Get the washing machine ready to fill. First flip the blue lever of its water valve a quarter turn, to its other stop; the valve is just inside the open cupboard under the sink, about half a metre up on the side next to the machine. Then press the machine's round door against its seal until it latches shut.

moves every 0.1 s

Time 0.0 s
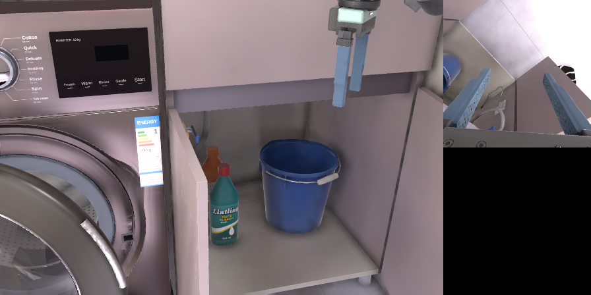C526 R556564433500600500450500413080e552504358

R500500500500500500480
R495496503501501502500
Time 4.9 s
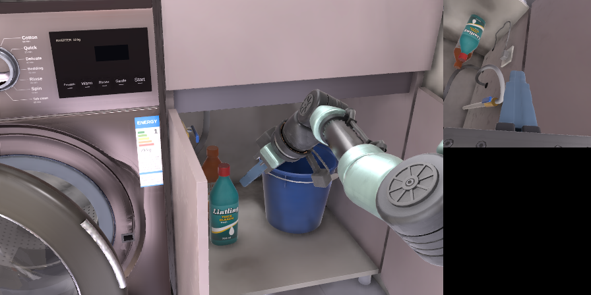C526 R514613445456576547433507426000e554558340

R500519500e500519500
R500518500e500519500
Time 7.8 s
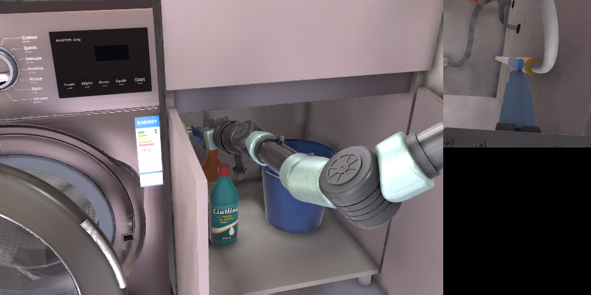C526 R487608495452530583415508448000e548574376

R498531505495498497500
R497528511495498497500
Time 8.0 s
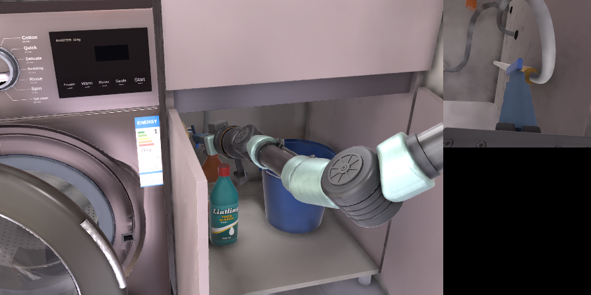C526 R487613496452533581416508447000e549574378

R497524515495498497500
R497518517496498497500
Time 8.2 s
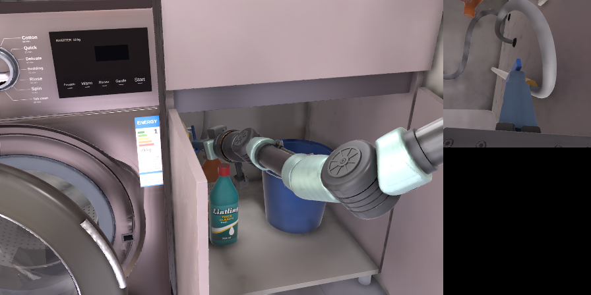C526 R486618498451536579417508445000e550574383

R497514517497498498500
R498509515497499499500
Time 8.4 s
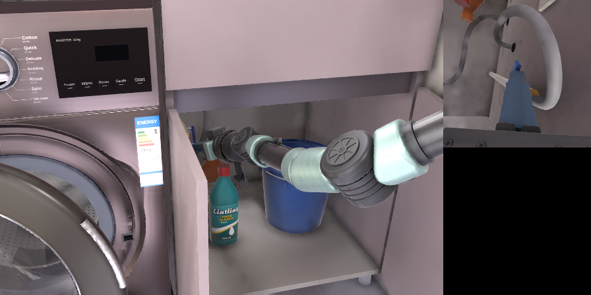C526 R485620500450539578418508443000e550572388

R499506512498500499500
R499505511499500499500
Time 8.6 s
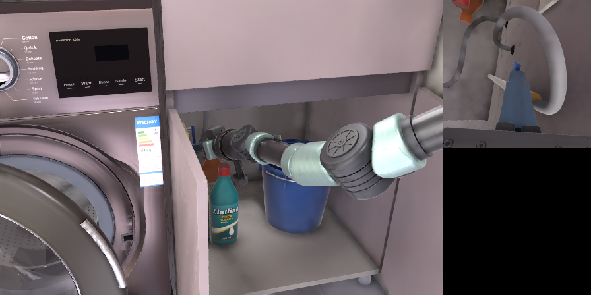C526 R485621501450540577418507443000e550571390

R499505512499500499500
R499504511
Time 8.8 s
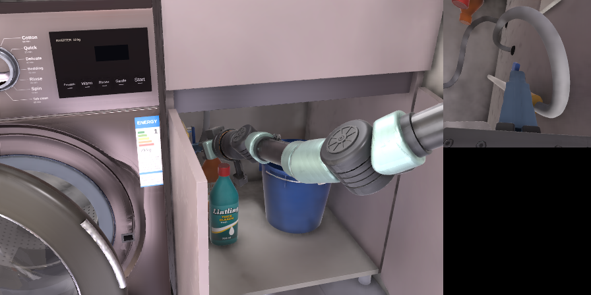C526 R485622502450541576419508442000e551571392

R499504511499500499500
hold
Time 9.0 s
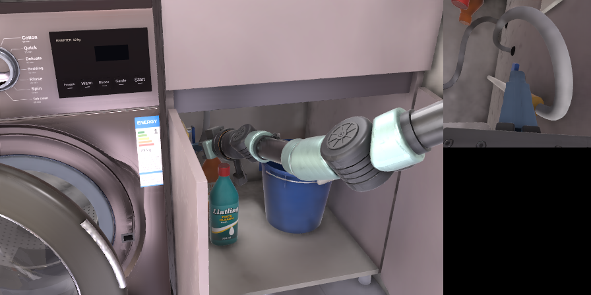C526 R485622503450541576419508442000e551570393

hold
hold
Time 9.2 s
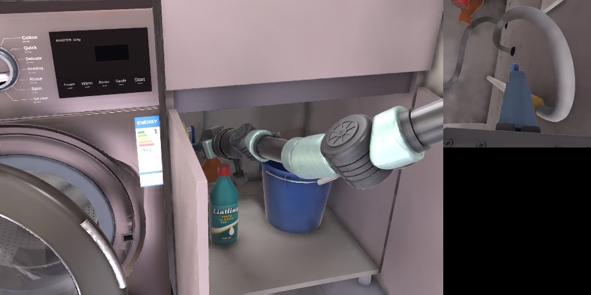C526 R485622504450541576419508442000e551570394

R504499495499501500500
R508493483498501499500e486502468
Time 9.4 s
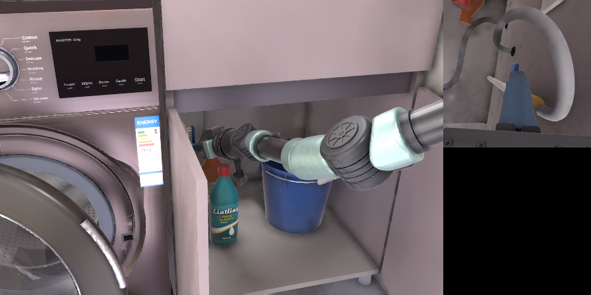C526 R485622503450542576419508442000e550571391

R511482471497501499500e480497453
R514473465496502498500e479492448
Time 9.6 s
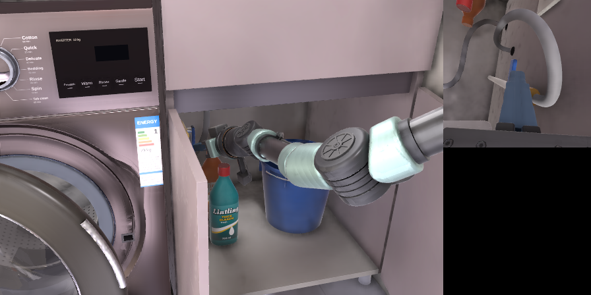C526 R488618497451543575418507443000e546570381

R514466464495502497500e478483451
R512461465494503497500e478474456
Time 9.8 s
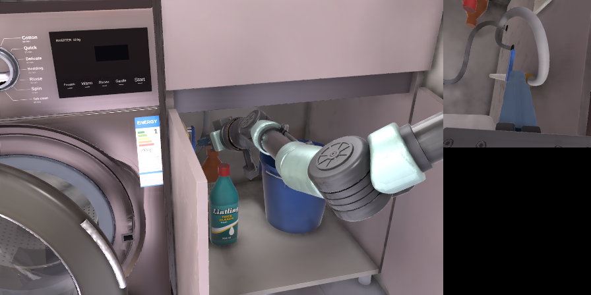C526 R491611489453547575418507443000e542567370

R509458466494503497500e479467462
R507457467495502496500e481461465
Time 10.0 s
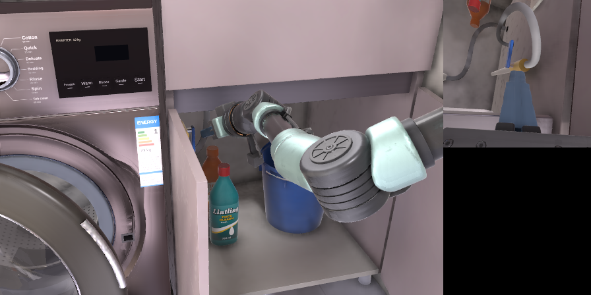C526 R493601482455551573417506445000e538560362

R503458467495502496500e485460467
R499458465495502496500e489459467
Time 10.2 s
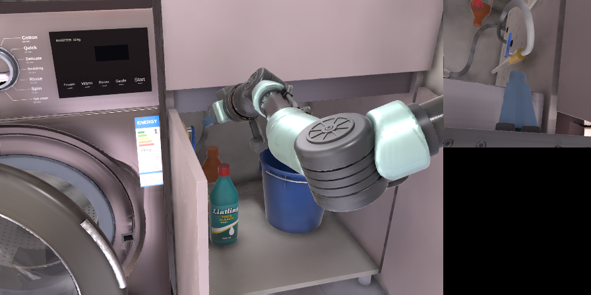C526 R494592475458555572416507446000e535552355

R495460462496502496500e493458467
R491464460497501496500e498460466
